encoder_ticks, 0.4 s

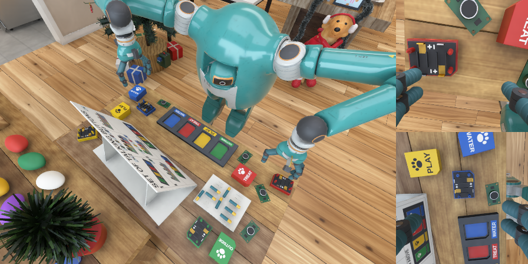R joints 99 85 -57 126 109 -97 -109, 379 -244 203, 0 0 -100, -100 7 0, 91, tips 0 -55 146, 12 53 147, -12 53 147. L joints 80 116 -76 135 -84 67 -45, 311 395 76, 1 1 -100, 10 -100 0, 90, tips 0 54 145, 12 -53 147, -12 -53 147. Torso joints 436. Base. Camera 741 319 711, -48 -32 -82, -60 80 4
3170,3019,1403,3484,3286,946,806,91,0,-55,146,12,53,147,-12,53,147,2962,3372,1184,3587,1089,2806,1531,90,0,54,145,12,-53,147,-12,-53,147,436,0,0,2048

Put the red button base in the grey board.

3170,3020,1403,3484,3286,946,805,75,0,-48,145,12,47,147,-12,47,147,2930,3384,1162,3501,1103,2776,1432,90,0,54,145,12,-53,146,-12,-53,146,436,0,0,2048
